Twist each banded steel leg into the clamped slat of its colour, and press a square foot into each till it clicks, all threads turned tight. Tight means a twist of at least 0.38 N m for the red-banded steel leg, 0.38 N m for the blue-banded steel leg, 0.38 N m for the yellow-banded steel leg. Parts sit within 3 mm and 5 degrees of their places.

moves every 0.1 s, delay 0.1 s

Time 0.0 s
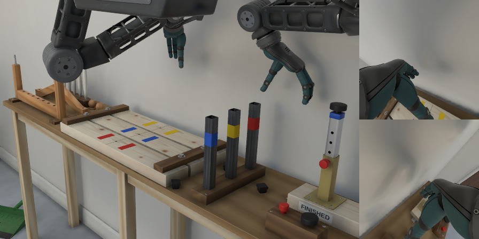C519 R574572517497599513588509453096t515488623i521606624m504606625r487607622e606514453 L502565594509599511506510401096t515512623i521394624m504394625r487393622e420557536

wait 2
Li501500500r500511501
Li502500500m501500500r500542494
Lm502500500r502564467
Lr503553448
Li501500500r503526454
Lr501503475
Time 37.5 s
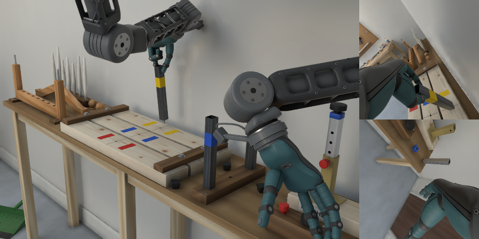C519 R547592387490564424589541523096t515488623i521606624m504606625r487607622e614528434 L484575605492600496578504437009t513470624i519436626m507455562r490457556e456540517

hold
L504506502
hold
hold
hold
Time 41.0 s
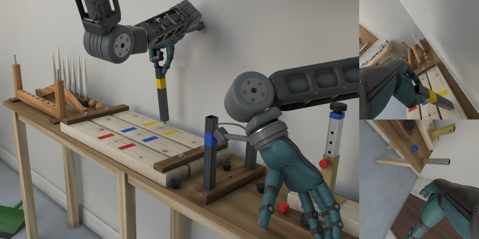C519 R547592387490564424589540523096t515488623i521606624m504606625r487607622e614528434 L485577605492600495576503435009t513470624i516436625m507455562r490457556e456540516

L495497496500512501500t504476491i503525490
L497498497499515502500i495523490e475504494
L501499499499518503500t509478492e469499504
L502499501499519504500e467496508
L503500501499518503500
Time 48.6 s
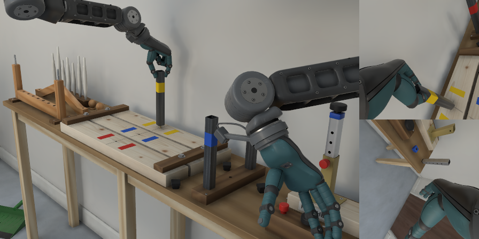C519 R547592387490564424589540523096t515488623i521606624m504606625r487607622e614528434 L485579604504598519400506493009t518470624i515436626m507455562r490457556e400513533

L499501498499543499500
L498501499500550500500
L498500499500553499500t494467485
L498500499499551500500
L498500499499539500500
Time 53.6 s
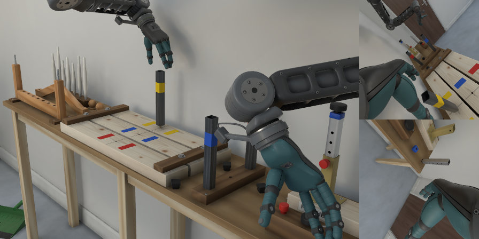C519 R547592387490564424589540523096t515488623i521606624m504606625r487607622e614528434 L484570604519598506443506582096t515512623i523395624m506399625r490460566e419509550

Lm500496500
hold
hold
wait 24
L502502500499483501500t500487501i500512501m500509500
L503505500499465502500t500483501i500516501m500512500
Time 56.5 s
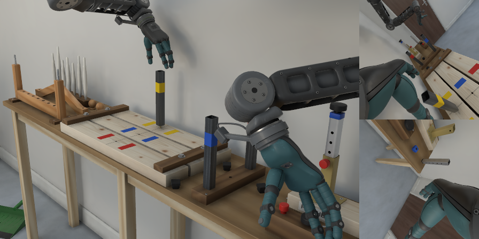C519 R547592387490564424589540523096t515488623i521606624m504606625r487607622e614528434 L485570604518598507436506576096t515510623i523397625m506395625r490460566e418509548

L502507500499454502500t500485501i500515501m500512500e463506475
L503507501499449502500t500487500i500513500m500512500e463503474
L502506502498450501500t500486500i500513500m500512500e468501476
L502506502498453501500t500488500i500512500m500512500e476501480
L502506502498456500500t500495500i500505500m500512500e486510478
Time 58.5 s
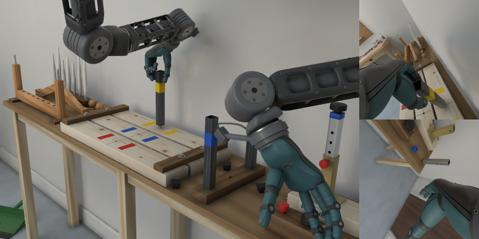C519 R547592387490564424589540523096t515488623i521606624m504606625r487607622e614528434 L484583604500600500579500439023t515472625i524433626m506435626r490460566e443539519

L500500499t500495500i500500499
Lt501489496i499507498m500505497r500500499
Lt503472488i498516495m499511494r500500497
Lt503472487i497519494m499510494
Lt503474489m500507497r500500497
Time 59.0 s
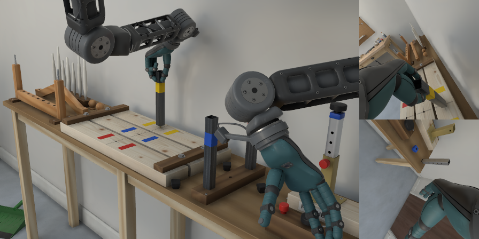C519 R547592387490564424589540523096t515488623i521606624m504606625r487607622e614528434 L484584603500600500579500439011t515466624i524433626m505447622r490460564e443539519

Lt503473488i496522493m500503499r500500497
Lt503475489i497521493m501501500r500500497
Lt503476490i497520493r500500497
Lt503478491m501500500r500500497
L500500501500504500500t503472487i496522492m500502499
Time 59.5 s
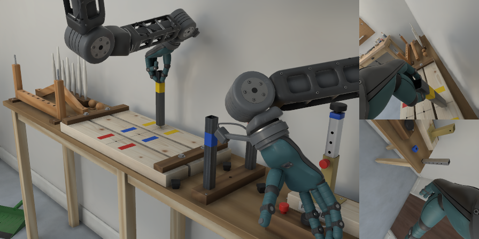C519 R547592387490564424589540523096t515488623i521606624m504606625r487607622e614528434 L484584603500600500579500439011t515466624i525433626m506446622r490460560e443540519

L499500502500518499500t504470485i496523491m500503498r500499497
L498500503500534499500t504467483i496525490m500505497
L497501505500548499500t504463480i496528489m500506498e446492497
L498501506499556500500t502458476i497530488m500505498r500499499e439484502
L499501506499560500500t501456473i499531486r500498499e441476507
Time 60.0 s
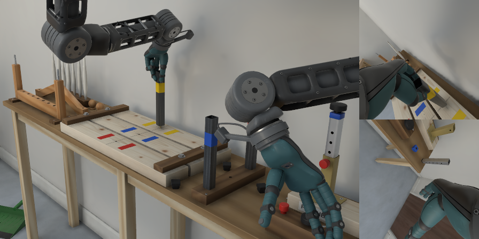C519 R547592387490564424589541522096t515488623i521606624m504606625r487607622e614528434 L483584604500600499526499403009t522467624i517433625m505451620r490459557e423536517

L500501507500559499500m500501499e448470513
L502501506500555498500t497456473i501531486e459468519
L503501505500551499500t496457474m500501500
L504501505500546499500
L505501504500542499500t495457473m500501500
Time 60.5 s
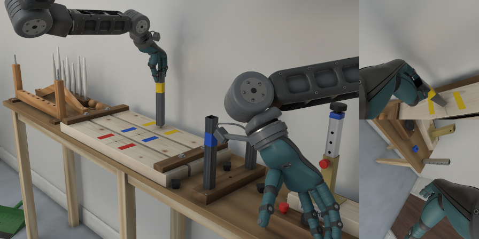C519 R547592387490564424589540523096t515488623i521606624m504606625r487607622e614528434 L482583606499600500435499424010t522466623i522433625m505450621r490457556e403521527

L505501503499540499500
L505501502499540499500
L505501502500541499500
L505501501500542499500t498458474
L506501500499546500500
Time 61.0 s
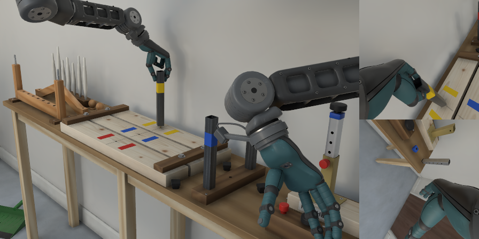C519 R547592387490564424589540523096t515488623i521606624m504606625r487607622e614528434 L484584607500600500401500487009t518465623i522432626m505449621r490457556e408515538

L506501499499553500500
L506501498499555500500t498459475
L506500497499552500500
Lt497477490i499518495m500501500
L502500498500493500500t501500500i499500500m500501500
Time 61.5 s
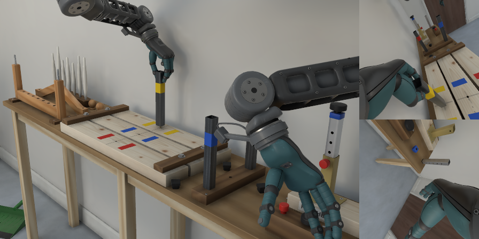C519 R547592387490564424589540523096t515488623i521606624m504606625r487607622e614528434 L486584607500600500422500563009t516465623i523432626m505449622r490457556e429512551

L499501498500464501500t502502500i499498500m500498500e462507482
L497501499500449501500t502503500i499495500m500496500
L496501499500445500500t502511500i500490500m500485501r500501502
L496501498500448499500t501517500i501486499m500476502r500502506
L498501497500452499500t501517500m501474502r500503507e474513468
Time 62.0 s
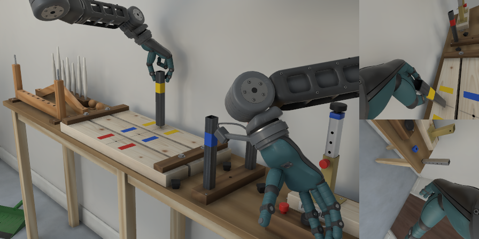C519 R547592387490564424589540523096t515488623i521606624m504606625r487607622e614528434 L484584607499600499401499484033t516476624i523421626m505435623r490458558e408515538

L500499498501454499500t499509501i501499500m501488502r500502506e490528461
L500500497501454500500t499501501i501507500m501499501r500501505e505537456
L498500498500453500500t499497500r500500503e513535460
L497500498500452500500t500497500i500505500
L498500498501451501500t500498500
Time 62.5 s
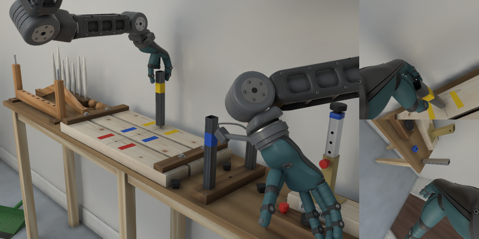C519 R547592387490564424589540523096t515488623i521606624m504606625r487607622e614528434 L483584606501600499448499415044t515483624i524423625m506424625r490460565e410531518

L500500496501447501500
L502500496500443501500t500497500i500503500m500502500r500500501
L502500496500441501500t500491499i500505499m500505499r500500499
L502499496500442502500t500496500i500505500m500504500r500500501e553508506
L502499496500447502500t500489500i500512500m500511500e534495526
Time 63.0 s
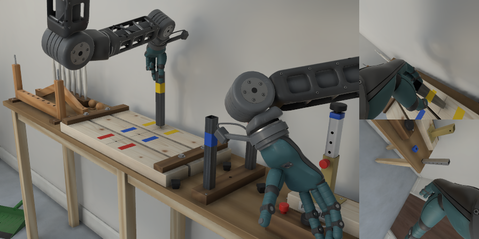C519 R547592387490564424589540523096t515488623i521606624m504606625r487607622e614528434 L483584604502600500546499411034t515477624i524428625m506428625r490460565e436542511

L501499499500456502500t500491501m500511501r500500501e524491530
L501499499500474502500t500490500i500511500m500511500
Lt500495498i499504498m500502498r500500499
L501501498499499500500t503476490i498512495m499510493r500500497
Lt505461479i496521490m499517489
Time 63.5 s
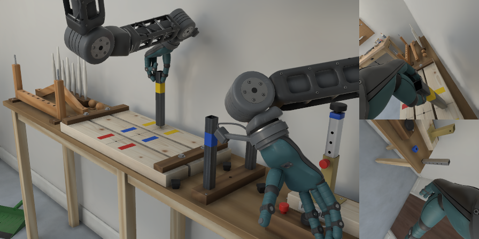C519 R547592387490564424589540523096t515488623i521606624m504606625r487607622e614528434 L483584604500600500579500438019t515470624i524435625m506437624r490460565e443540518

L501500500500503500500t506458476i496525489m499518490r500500497
L499500501500517500500t506459476i495530487m500513495r500500497
L498500503499533500500t506459477i495533486m500506500r500500497
L497500505499547500500t505459476m500502501r500500497e447492498
L498501506500556499500m500501501r500500497e438484502
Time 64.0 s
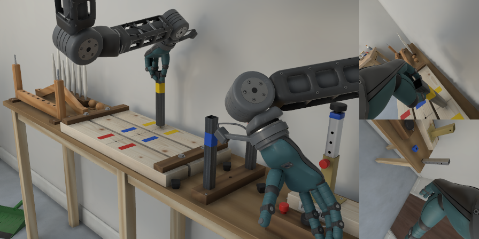C519 R547592387490564424589540523096t515488623i521606624m504606625r487607622e614528434 L483584604500600500547500412010t517467623i524434626m505450619r490460561e430539517

L499502506500560499500e439477506
L500502505499560499500t504457475m500500501r500499497e447471513
L501502505499556499500e458469519
L502502505500551499500e470469523
L503502504500547499500t503457474i495533485m501499501r500499499
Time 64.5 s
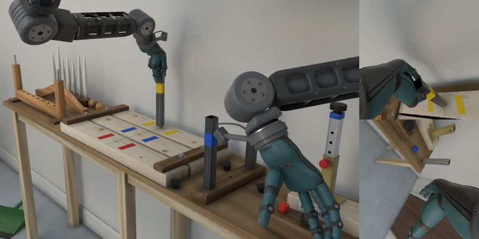C519 R547592387490564424589540523096t515488623i521606624m504606625r487607622e614528434 L483583606499600500449499414010t518467623i524434626m505450620r490459557e405524524

L503502503500544499500
L504502503500541499500
L504502502499541499500r500499499
L504502501499542500500
L505502500500542500500
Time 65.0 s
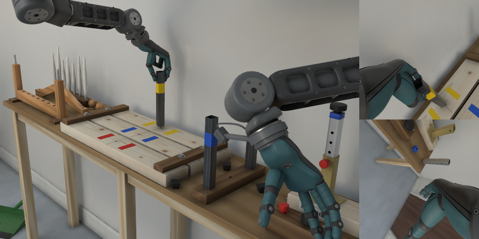C519 R547592387490564424589540523096t515488623i521606624m504606625r487607622e614528434 L484583607499600500404499473010t518466623i525433626m506449621r490457556e406516536

L505502499500547500500
L505502498499555500500t502458475m500499501
L505501498499557500500
L505501497499553500500t501459476i494531486
L503501497500526500500t500479492i497517495
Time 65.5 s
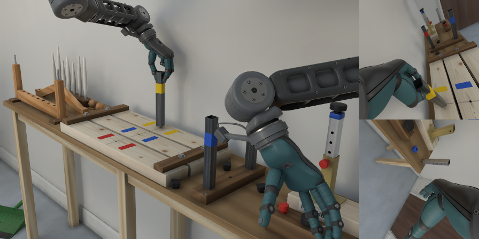C519 R547592387490564424589540523096t515488623i521606624m504606625r487607622e614528434 L486584607500600500420500559010t517466623i525433626m506448621r490457555e428512550

L500501498500489501500t501500500i499500500m500500499
L498501498500462501500t501502500i500498500m500498500e459508480
L497502499500448500500t502504500i500495500m500496500
L496502499500445500500t502511500i500489499m501484502r500501503
L496501498500449500500t500516501i499486499m501476503r500502506
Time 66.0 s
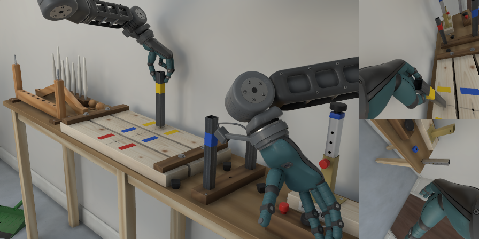C519 R547592387490564424589540523096t515488623i521606624m504606625r487607622e614528434 L485584607499600499400499501022t517472623i526428626m506442622r490458556e412515541

L498500498501452499500t499516501i498489499m500475503r500503507e475514467
L499499498501454499500t499508501i499500500m500489502r500502506e492530458
L499500497501454499500t499500500i499505500m500499501r500500505e507537456
L498500498501453500500t499496500i500506500m500504500e514533461
L498500498500452501500m500503500
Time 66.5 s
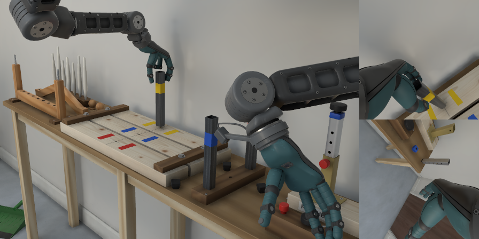C519 R547592387490564424589540523096t515488623i521606624m504606625r487607622e614528434 L484584606500600499435500424046t515484624i524423625m506423625r490460565e409528521

L499500498500450501500r500500501
L500500497501446501500
L501500496501443501500
L501500496500441501500t501489499i499505500m500505499r500500499
L502500496500442502500t500495500i500506500m500506500r499500500e552507508
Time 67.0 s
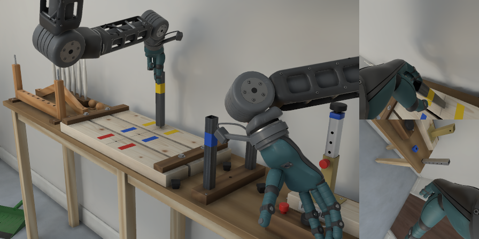C519 R547592387490564424589540523096t515488623i521606624m504606625r487607622e614528434 L483584605502600500529499404041t515481624i524425625m506425625r490460566e433542509

L503499496500448502500t500489500i500511500m500511500r500500501e532495527
L501498499500458502500t500491500i500511500m500511500r500500501e523491529
L501499499500476501500t500490500i500511500m500511500
Lt501493498i499503499m500503499r500500499
L501501498t504475490i498511496m499512494r500500497
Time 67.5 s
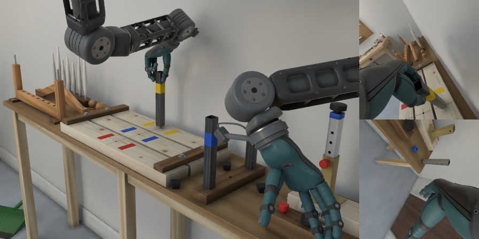C519 R547592387490564424589540523096t515488623i521606624m504606625r487607622e614528434 L483583604501600501578500438021t515471625i525435626m507435626r490460566e444540518

Lt506460478i496520491m499520488
L501501500499504500500t506459476i497523490m499522488r500500497
L499500502499518500500t506458476i496529488m499519491r500500497
L498500504500535500500i495532487m499510497
L498501505500549500500m499505500r500500497e445492498
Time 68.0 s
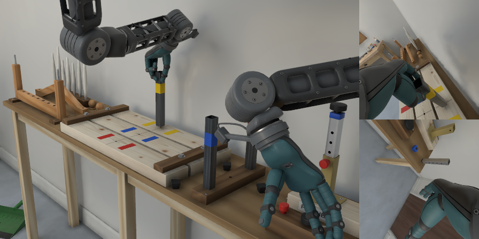C519 R547592387490564424589540523096t515488623i521606624m504606625r487607622e614528434 L483584603500600500561500420010t518466623i521432625m505450619r490460562e436540516

L498501506500557500500t503458475i498532486m501502500r500500497e438484503
L499502506499560499500e440477508
L501502506499560499500t502457474i495531486r500499497e447471514
L502502505500556499500
L503502504500551499500
